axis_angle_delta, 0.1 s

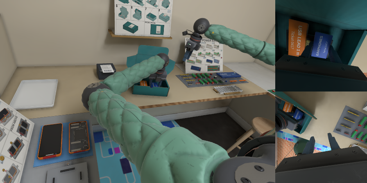R 759 -424 232, 12 6 -99, 32 -95 -1, 44. L 810 -248 31, 16 -10 -98, -49 -87 1, 51. Base. Camera 122 426 600, 66 -51 -56, -54 -83 13

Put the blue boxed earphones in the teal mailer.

right position: 0.0 0.0 0.0
left position: 0.0 0.1 -0.1; gripper: 6.1
base: 0.0 0.0 0.0
